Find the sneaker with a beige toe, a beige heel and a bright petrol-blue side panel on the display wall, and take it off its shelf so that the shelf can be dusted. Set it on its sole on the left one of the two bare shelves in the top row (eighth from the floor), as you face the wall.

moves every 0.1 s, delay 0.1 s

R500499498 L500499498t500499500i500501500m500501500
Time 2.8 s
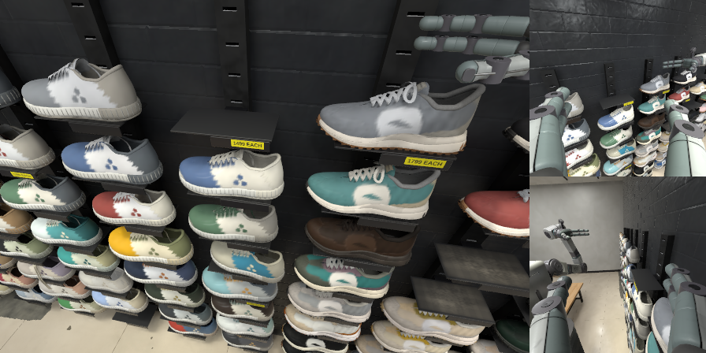C540 R550519327402507520520500598126t500425646i512574647m488574647e629593263 L429511294558507581581510442126t500575645i512426647m488426647e365592270

L499500501498501499500t500497500
L497503506494503498500t500491503i500507502m500507502
L495507512489505496500t500498500i500503500m500503500
L492511518485506494500t500494502i500505502m500505502
L491516524481506493500t500484503i500512503m500512503
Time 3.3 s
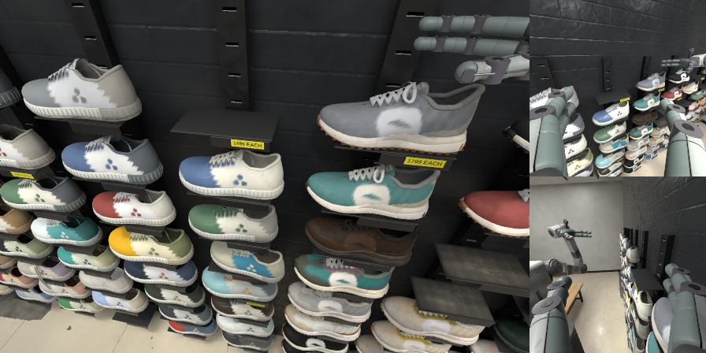C540 R550519327402507520520500598126t500425646i512574647m488574647e629593263 L427514298562514577578499437122t500570647i512431648m488431648e365593270

L490522528479506492500t500499500i500501500m500501500
L492527529478506491500t500493501i500506501m500506501
L493532530477505490500t500509497i500493498m500493498
L495536530477503491500t500507497i500495498m500495498
L496541528478502491500e510519484
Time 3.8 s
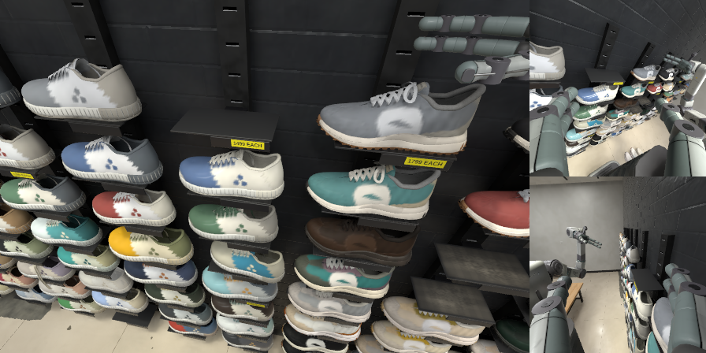C540 R550519327402507520520500598126t500425646i512574647m488574647e629593263 L423528314574530561568461437113t500565648i512434649m488434649e369601265

L498544526478501491500e511521481
L500546523479500491500e512520482
L501548520479499491500t500501500e513520481
L502549517481498492500e513518480
L503549514481497493500e514517479
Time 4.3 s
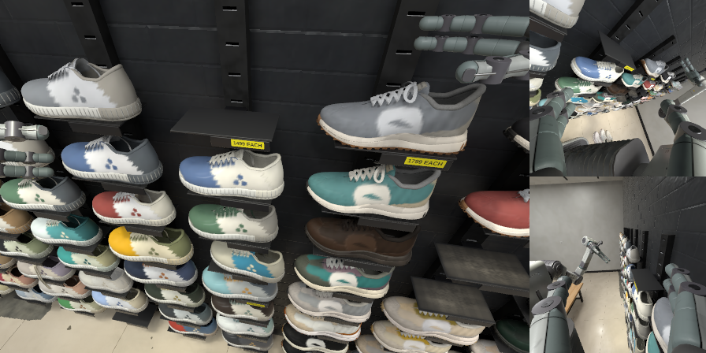C540 R550519327402507520520500598126t500425646i512574647m488574647e629593263 L423554327580539546557429459122t500570645i512431647m488431647e375612256

L504551512481497493500e515516478
L505551509482496493500
L506553507482495493500
L506552504482494494500
L507552502482493494500
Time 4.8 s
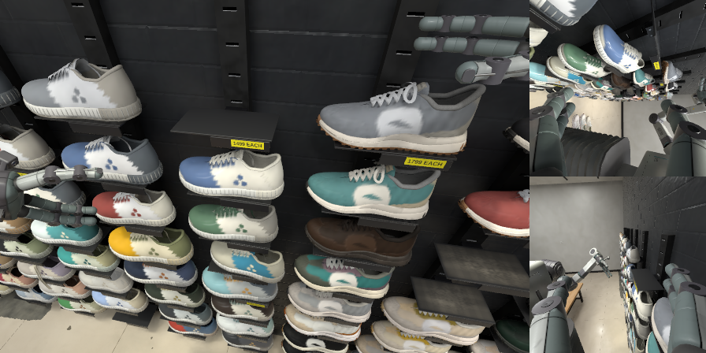C540 R550519327402507520520500598126t500425646i512574647m488574647e629593263 L425583333583542537548413490123t500571645i512431647m488431647e384621244

L507551501483493494500
L507552500483492494500
L507553499482492494500
L507551499483491495500
L508552499483490495500
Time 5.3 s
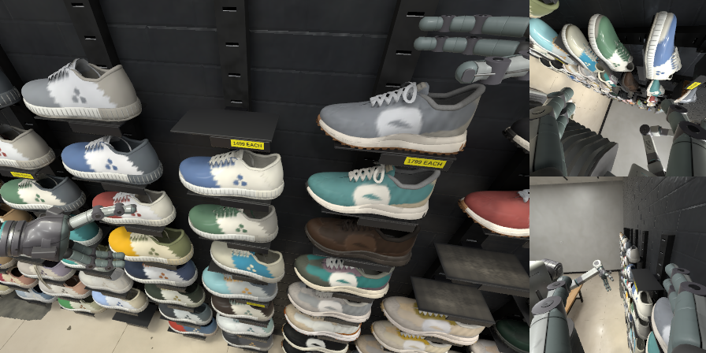C540 R550519327402507520520500598126t500425646i512574647m488574647e629593263 L429611333583544535537411526122t500571645i512431647m488431647e392626231

L508552499483490494500e518506484
L508551500483490494500e518507489
L510552501483490494500
L511551503483490495500
L512550505484490494500
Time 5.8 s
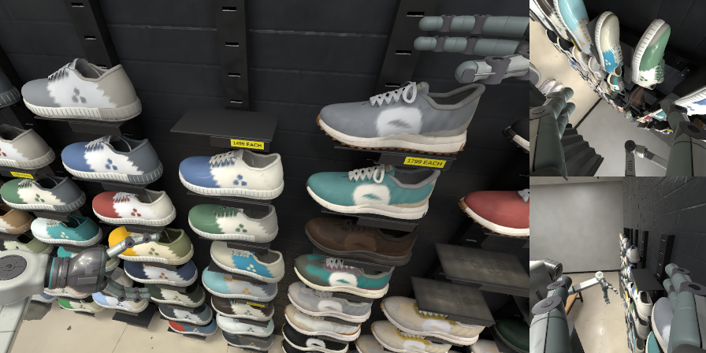C540 R550519327402507520520500598126t500425646i512574647m488574647e629593263 L434640334581546535519421558122t500571645i512431647m488431647e401629223

L514550508483490494500e516509506
L516548511483491494500
L519547515484492493500
L521544518485493493500
L523538519485494493500
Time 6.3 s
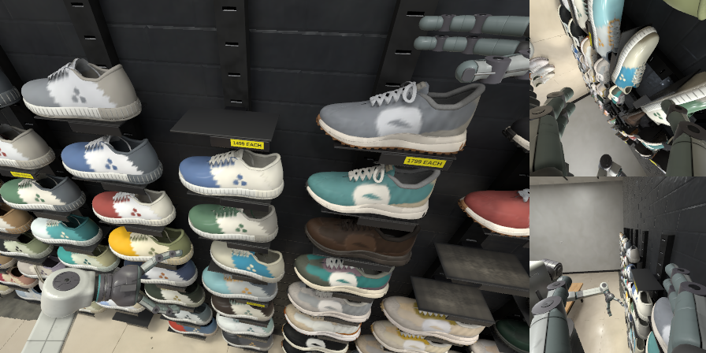C540 R550519327402507520520500598126t500425646i512574647m488574647e629593263 L442667341582547534499442581123t500571645i512431647m488431647e408633227

L522530519487496494500e515509527
L519523516490497495500
L513514512493498497500
L507507506496499498500
hold
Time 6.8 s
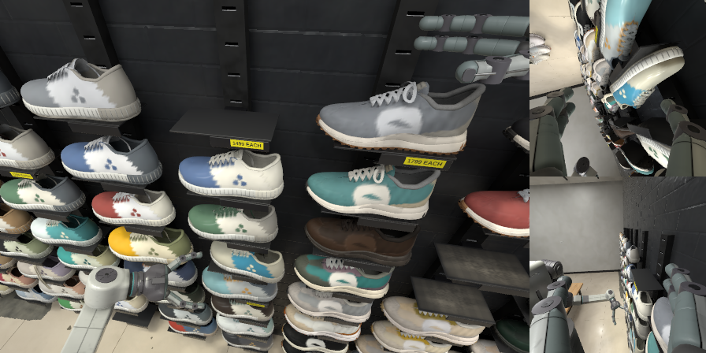C540 R550519327402507520520500598126t500425646i512574647m488574647e629593263 L452681349584545530489460591123t500571645i512431647m488431647e415637239

L500499499
hold
hold
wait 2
L499497499
hold
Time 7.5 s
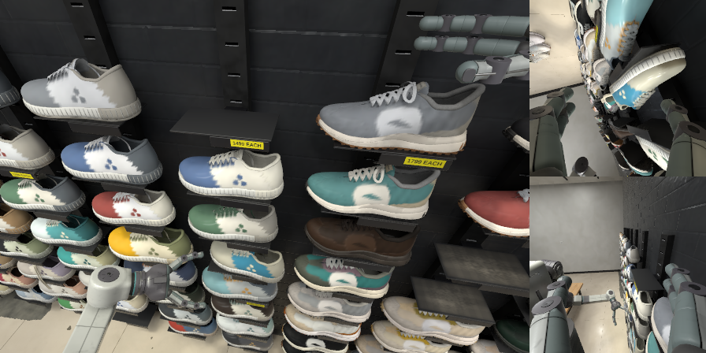C540 R550519327402507520520500598126t500425646i512574647m488574647e629593263 L453681349584545530489460591123t500571645i512431647m488431647e415637240

hold
hold
L507498506500500501500t500496500i500503500m500503500
L514498513t500496501i500502500m500502500
L522498521500500501500t500486503i500509502m500509502
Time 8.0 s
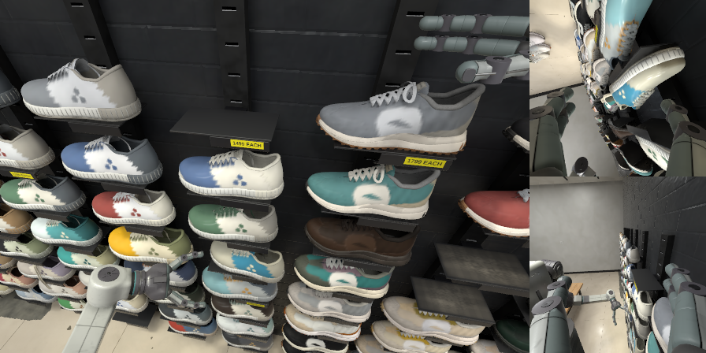C540 R550519327402507520520500598126t500425646i512574647m488574647e629593263 L454681350584545530489460591121t500570646i512431647m488431647e415637241

L527499525500500502500t500498500i500502500m500502500
L530499527500500503500t500492501i500507501m500507501
L530501525t500505498i500498499m500498499e515502524
L529504521t500497500i500503500m500503500e518501522
R500498498 L528505517500500501500t500505499i500497499m500497499e516500519
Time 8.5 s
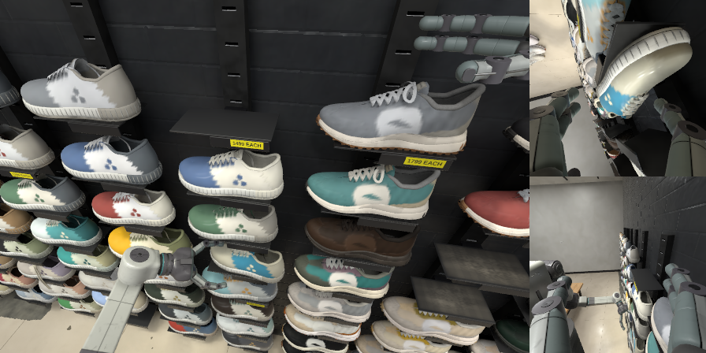C540 R550519327402507520520500598126t500425646i512574647m488574647e629593263 L468681363583548530491460591105t500561647i512438648m488438648e420639253

L527505514t500503499
L524506510
L521506505
L515505503
L508502500
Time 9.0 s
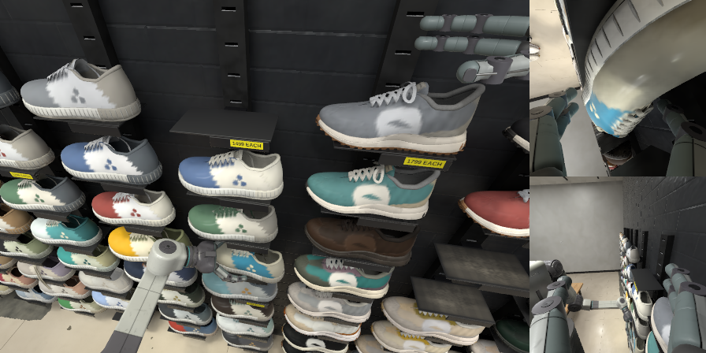C540 R550519327402507520520500598126t500425646i512574647m488574647e629593263 L481685370582549529491460591112t500566646i512436647m488436647e427639261

hold
hold
L499499499
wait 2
Lt500493500i500505500m500505500
Lt500487500i500510500m500510500
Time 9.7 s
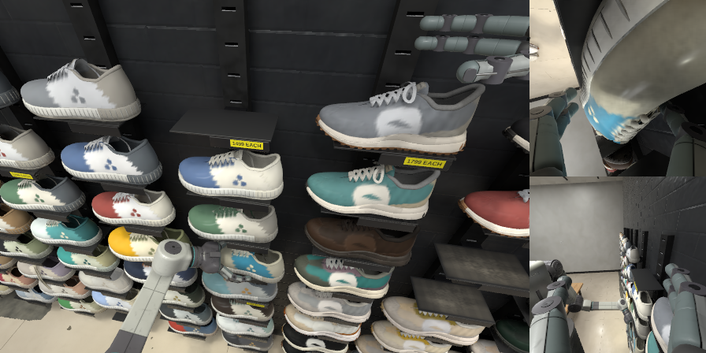C540 R550519327402507520520500598126t500425646i512574647m488574647e629593263 L484686370582549529491460591112t500566646i512436647m488436647e429639261

Lt500488500i500511500m500511500
Lt500492500i500511500m500511500
Lt500500501i500511500m500511500
Lt500508500i500499500m500511500
Lt500500501i500503500m500502500
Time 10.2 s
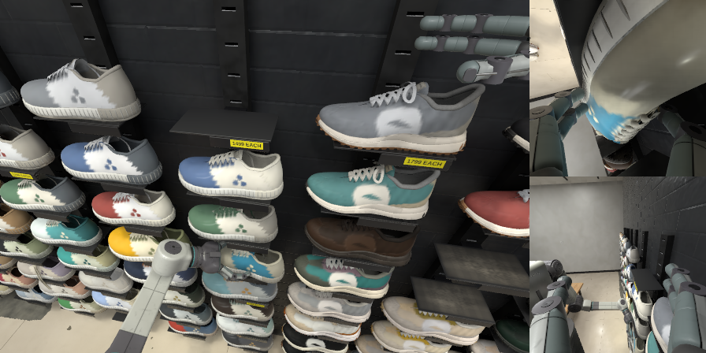C540 R550519327402507520520500598126t500425646i512574647m488574647e629593263 L484686370582549529491460591089t500556646i512447647m488452647e429639261

L500498500t500488501i500511501m500506500
Lt500483500i500514500m500507500
Lt500487500
Lt500487499i500516499m500507499e494499501
Lt500487499i500517499m500508499e479497503
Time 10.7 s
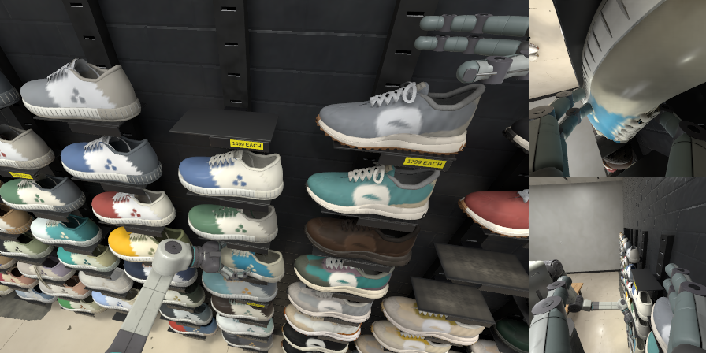C540 R550519327402507520520500598126t500425646i512574647m488574647e629593263 L484686370582549529491460591083t500553646i512448647m488457647e429639261

Lt500485499i500518499m500509499e468494506
Lt500483499i500519499m500510499e466491508
Le467489510
Lt500482499i500521499m500511499e469487511
Lm500512499e471486513
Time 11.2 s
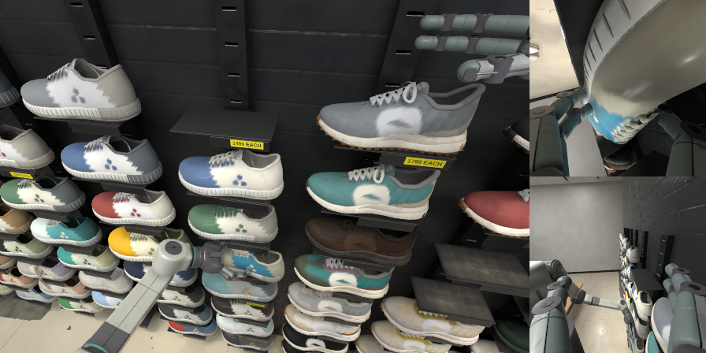C540 R550519326402507520520500598126t500425646i512574647m488574647e629593263 L484686370582549530491460591079t500551645i512449647m488458646e414635264

Lt500482499i500522498m500513498e473485514
Lt500481499i500523498m500513498e475485514
Le477484515
Lt500479499i500523498m500513499e480484515
Lt500475498i500525497m500516498e483484515
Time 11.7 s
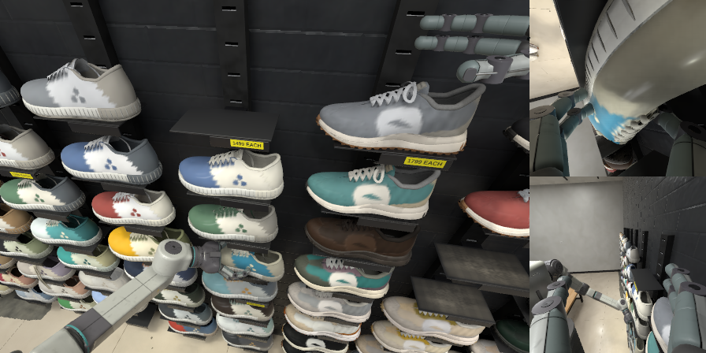C540 R550519327402507520520500598126t500425646i512574647m488574647e629593263 L484686370582549530491460591077t500550645i512451647m488460646e400627271

Le484484515
L500498499500499500500t500474497i500527497m500518498e487486512
L500499498500496500500e492493503
L501499496500493500500t500473496i500528496m500519497
L501498495500490500500
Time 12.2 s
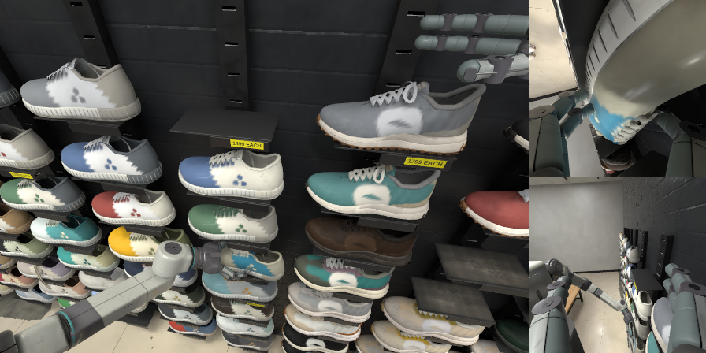C540 R550519326402507520520500598126t500425646i512574647m488574647e629593262 L484686370581549533487460591075t500549645i512452647m488461646e392620277

L500498495500489500500t500471496i500528496m500520497
L500498494500488500500
L501498495500488500500
L501498495500488500500
L501498495500489500500
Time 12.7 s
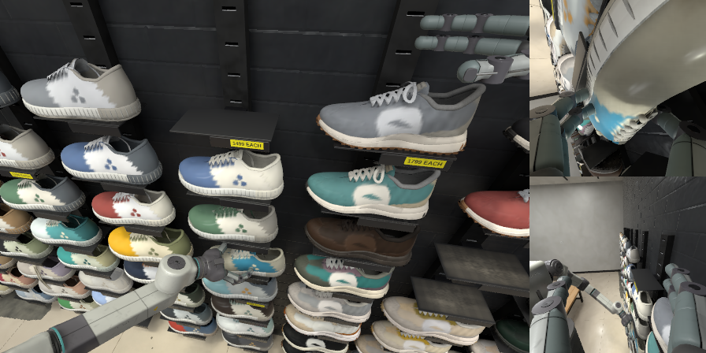C540 R550519326402507520520500598126t500425646i512574647m488574647e629593263 L484686369572549549469459586073t500548645i512453647m488462646e389621271

L501498495500489500500
L501498496500488499500t500473496i500527496m500518497
L501498496500488499500t500473497i500526496
L501498495500488500500
L501498495500489500500
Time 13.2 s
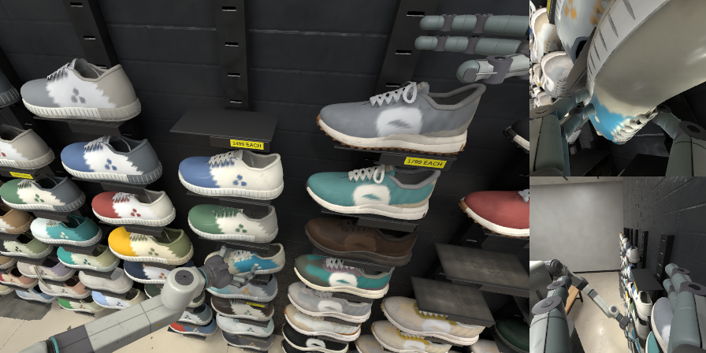C540 R550519326402507520520500598126t500425646i512574647m488574647e629593263 L484686367561548563452460578073t500548645i512453647m488462646e388621269

L501498496500489500500
L500499496500489500500
L500499495500488500500
L501499495500488500500
L501498495500489500500
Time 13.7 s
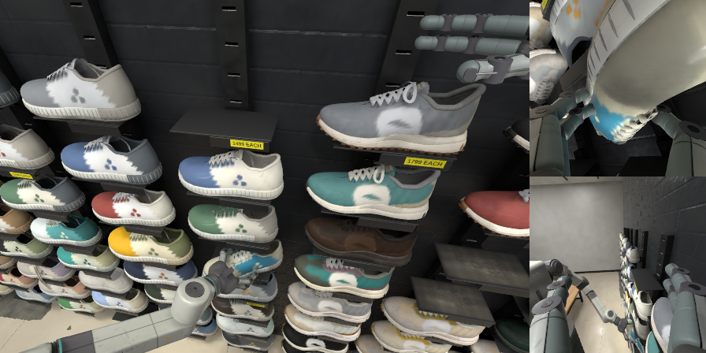C540 R550519326402507520520500598126t500425646i512574647m488574647e629593263 L484686366546548574437459566073t500548645i512453647m488462646e388620270

L501498496500492500500
L500499497500494500500
hold
hold
hold
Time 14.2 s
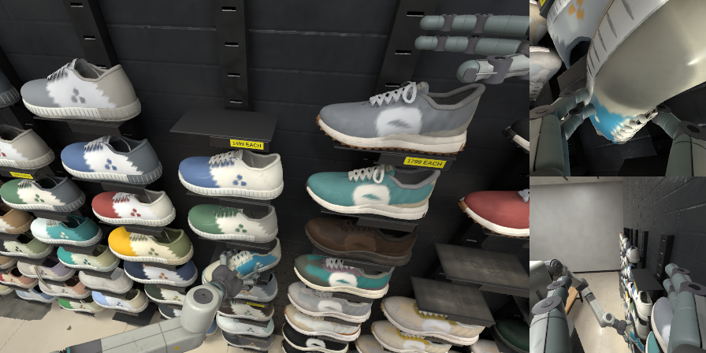C540 R550519327402507520520500598126t500425646i512574647m488574647e629593263 L485686365538549579430459559073t500548645i512453647m488462646e390623269

hold
L500498500t500484499i500516499m500511499
Lt500497500i500503500m500502500
Lt500501500i500499500m500499500
Lt500502500i500499500m500499500
Lt500501500i500499500m500498500
Lt500501500i500499500m500498500
Lt500506500i500494500m500489500
Lt500512500i500487500m500480500
